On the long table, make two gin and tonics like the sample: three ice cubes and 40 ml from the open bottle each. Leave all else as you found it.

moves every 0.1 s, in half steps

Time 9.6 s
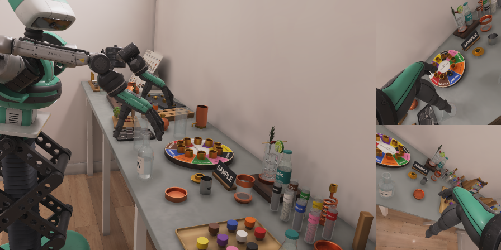C518 R476588484500600500598500520096t515488623i521606624m504606625r487607622l472604602e372527455 L479591581500600501402501481096t515512623i521394624m504394625r487393622l472396602e425558655

hold
R501498502
R506498508498494501500
R513496518497488502500
R521494529496482501500e534532486
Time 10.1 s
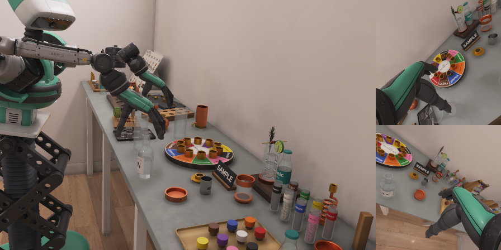C518 R477588486499600499597502524096t515488623i521606624m504606625r487607622l472604602e375528454 L479591581500600501402501481096t515512623i521394624m504394625r487393622l472396602e425558655

R528490536496476501500e546550482
R530484542496470501500e554558484
R531482544496468501500e560566487
R531480544497466500500
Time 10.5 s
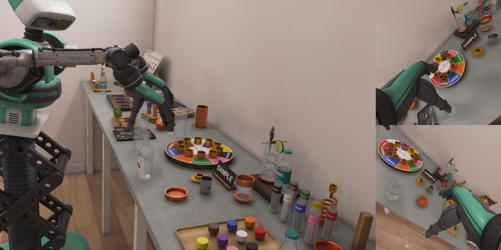C518 R484585495499600495590503544096t515488623i521606624m504606625r487607622l472604602e386540451 L479591581500600501402501481096t515512623i521394624m504394625r487393622l472396602e425558655

R526480540499468498500
R521480534502470499500
R517484527503472500500
R512488521504476499500e545568515
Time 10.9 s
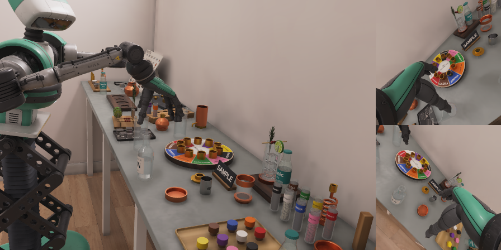C518 R488581502500600496579503561096t515488623i521606624m504606625r487607622l472604602e400557452 L479591581500600501402501481096t515512623i521394624m504394625r487393622l472396602e425558655

R508492514506482501500e536558516
R503498508506486501500e529546516
R503496505504490499500e518530512
hold
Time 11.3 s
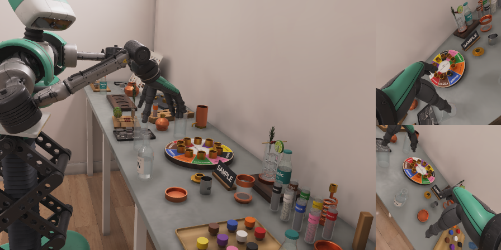C518 R490580505500600500570500572096t515488623i521606624m504606625r487607622l472604602e406567455 L479591581500600501402501481096t515512623i521394624m504394625r487393622l472396602e425558655

hold
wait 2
Rr500499500
Ri501500500m501500500r500482501l500495503
Ri502500500r501452490l503467506
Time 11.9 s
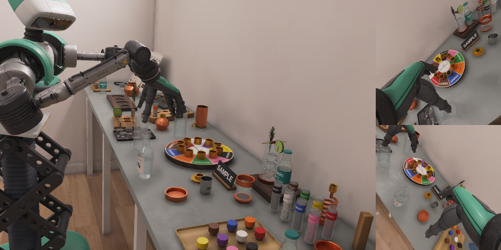C518 R490580505500600500569500572096t515488623i521606624m504606625r487601622l472603603e406567455 L479591581500600501402501481096t515512623i521394624m504394625r487393622l472396602e425558655

Ri502500500m502500500r502438461l507440489
Rr502458450l507444459
Rr501484463l502473455
Rr501498482l501496474
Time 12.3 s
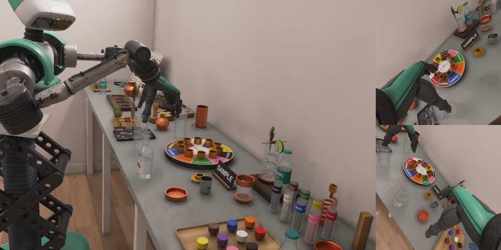C518 R490580505500600500569500572096t515488623i523606624m506606625r490540574l479537570e406567455 L479591581500600501402501481096t515512623i521394624m504394625r487393622l472396602e425558655

Rr501500493l500501493
Rr500500498l501500498 L500498503
Rr500500498 L496498522500504500500
Rr500500498l501500498 L493496549500508500500
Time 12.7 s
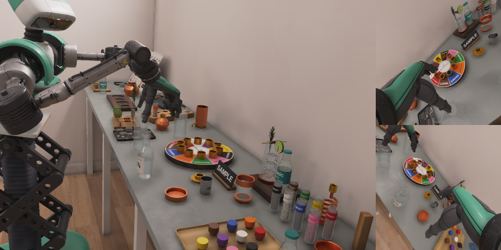C518 R490580505500600500569500572096t515488623i523606624m506606625r490540568l479539563e406567455 L479591582500600501402501481096t515512623i521394624m504394625r487393622l472396602e424558657

Rl500500498 L490494576500512500500
Rl500500498 L488494594500516500500
L487494602500516500500e440504592
L487494602498516501500e432500587
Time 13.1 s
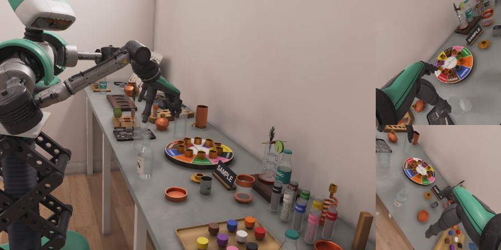C518 R490580505500600500569500572096t515488623i523606624m506606625r490540566l479539560e406567455 L477590599501600501400501491096t515512623i521394624m504394625r487393622l472396602e414560675

L487494602498516501500e428502578
L487494602500516500500e423504571
L487494602500516500500e420500564
L487494602500516500500
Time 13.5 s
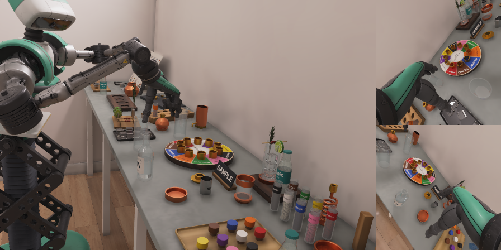C518 R490580505500600500569500572096t515488623i523606624m506606625r490540566l479539560e406567455 L473588624501600500400501505096t515512623i521394624m504394625r487393622l472396602e397560691

L487492602500518500500
L487492602500518500500
L488494601500516500500
L488494601500516500500
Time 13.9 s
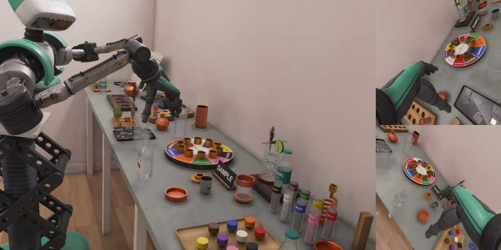C518 R490580505501600500569500572096t515488623i523606624m506606625r490540566l479539560e406567455 L470587646501600500402501518096t515512623i521394624m504394625r487393622l472396602e379560700

L487494602501516502500
L487494602501516502500
L488494601500516500500
L487494600500516500500
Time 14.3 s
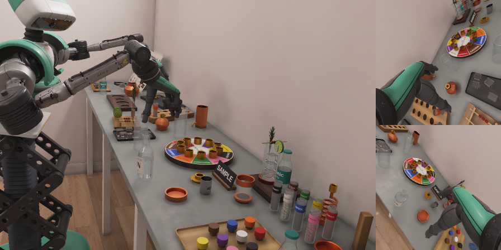C518 R490580505500600500569500572096t515488623i523606624m506606625r490540566l479539560e406567455 L467586669500600500405500530096t515512623i521394624m504394625r487393622l472396602e367559702

L489494591500516500500
L489496579500514500500e482490503
L493496559502510499500
L496496540502506499500
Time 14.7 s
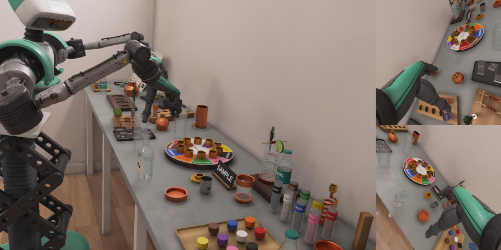C518 R490580505501600500569500572096t515488623i523606624m506606625r490540566l479539560e406567455 L465585686501600500408501539096t515512623i521394624m504394625r487393622l472396602e362557703

L498498521
hold
hold
hold
B500498500
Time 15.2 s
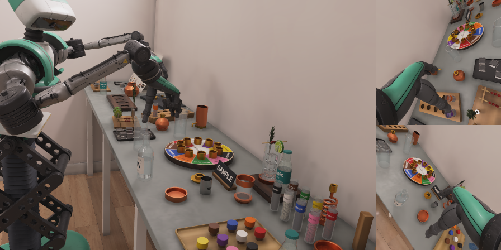C518 R490580505500600500569500572096t515488623i523606624m506606625r490540566l479539560e406567455 L464585689501600500409500540096t515512623i521394624m504394625r487393622l472396602e362557703

B502492502
B504483505
R501502494501500502500 B506473508
B507464510
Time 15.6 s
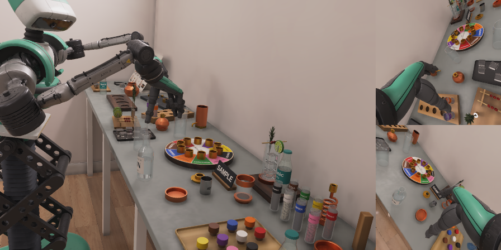C518 R493579501500600500568500573096t515488623i523606624m506606625r490540566l479539560e411567450 L465585685501600500408501539096t515512623i521394624m504394625r487393622l472396602e363557697

B509456513
R501502494 L501498494 B511450515
B513444516
B514439517
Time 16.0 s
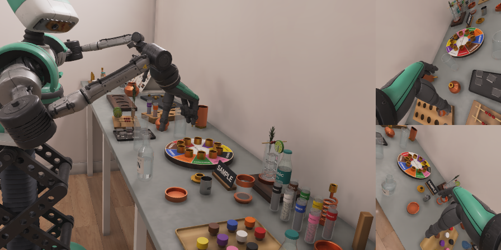C518 R505580487500600500565500576096t515488623i523606624m506606625r490540566l479539560e425567432 L469585668501600500406501535096t515512623i521394624m504394625r487393622l472396602e367557677

R503502498 B514436519
B515434520
B515433519
B515434519
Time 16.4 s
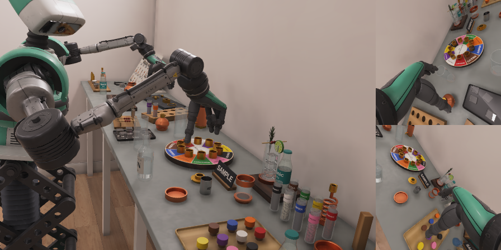C518 R523580468500600500561500579096t515488623i523606624m506606625r490540566l479539560e445567409 L476585648501600500404501530096t515512623i521394624m504394625r487393622l472396602e373557651

B514437518
B513441517
B512445516
B511451515
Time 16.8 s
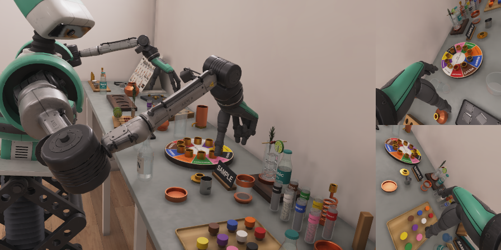C518 R539580453500600500556500583096t515488623i523606624m506606625r490540566l479539560e465568390 L483585629500600500403500525096t515512623i521394624m504394625r487393622l472396602e380557627

B509458512
B507467510
B505475507
B503484504
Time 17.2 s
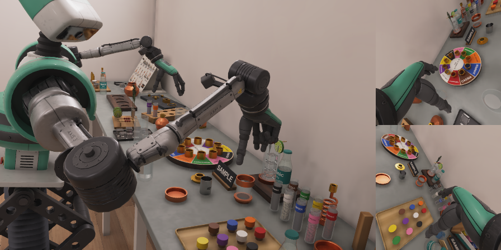C518 R549580444500600501554500584096t515488623i523606624m506606625r490540566l479539560e477568379 L487585619500600500402500522096t515512623i521394624m504394625r487393622l472396602e384557613

hold
hold
hold
hold
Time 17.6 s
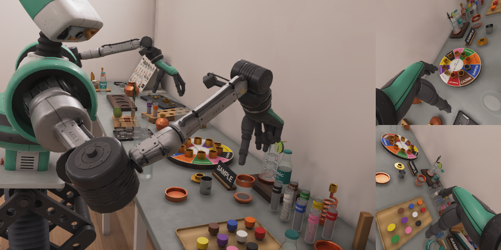C518 R550580444500600500554500584096t515488623i523606624m506606625r490540566l479539560e478568378 L488585618501600500402500521096t515512623i521394624m504394625r487393622l472396602e385557612

hold
hold
R514508500500508500500t500505501i500492501m500495500
R530516501500518500500
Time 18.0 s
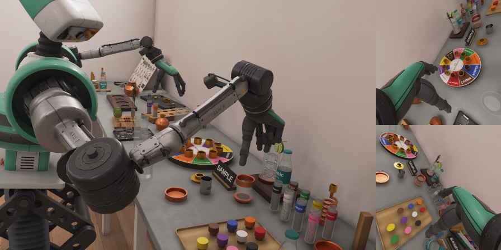C518 R551581443500600500556500583096t515489623i523603625m506605625r490540566l479539560e478568378 L488585618500600500402500521096t515512623i521394624m504394625r487393622l472396602e385557612

R546524499500528500500t500504501m500495500
R558530498500534500500t500504500m500495500
R562530498502536499500t500507501i500497500m500497500l500500499
R564528497502536499500t500502500i501500500
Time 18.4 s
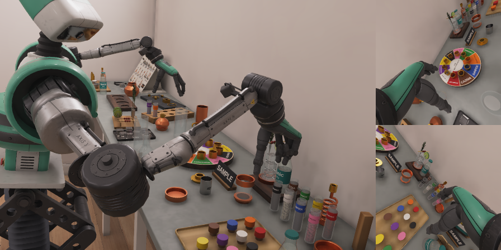C518 R563587443499600500573500568086t515496624i523597625m506598625r490540566l479539560e483572383 L488585618500600500402500521096t515512623i521394624m504394625r487393622l472396602e385558612

R565528495499536498500m500499500
R565530495499536498500t500499500
R564532497499536498500
R565534498500538500500
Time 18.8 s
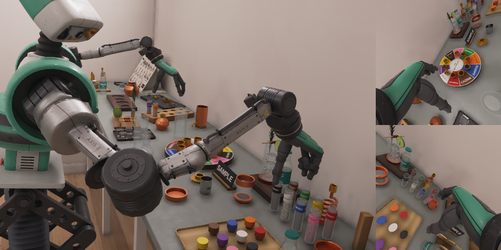C518 R575593443499600500587500549086t515496624i524597625m506598625r490540566l479539559e489576390 L488585618500600500402500521096t515512623i521394624m504394625r487393622l472396602e385557612

R565534498502538499500
R563536499500536497500
R564538501499536498500
R564540501499536498500
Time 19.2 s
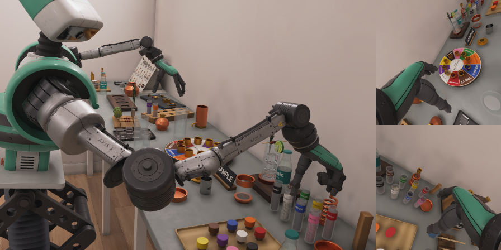C518 R591601443499600501598501520086t515496625i524597625m506598625r490540566l479539559e495579401 L488585618500600500402500521096t515512623i521394624m504394625r487393622l472396602e385557612

R563540499499536498500
R559540500499536498500
R550540501499532498500
R540536501499526498500
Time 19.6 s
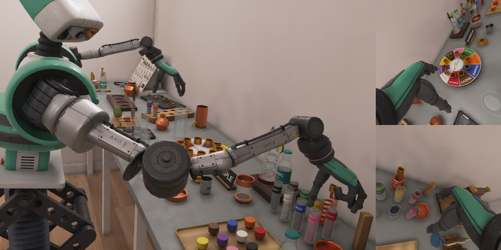C518 R603610443499600500600501495086t515496625i524597625m506598625r490540566l479539559e501579413 L488585618500600500402500521096t515512623i521394624m504394625r487393622l472396602e385557612

R523532501499516498500
R509526499500508497500
R500516497
hold
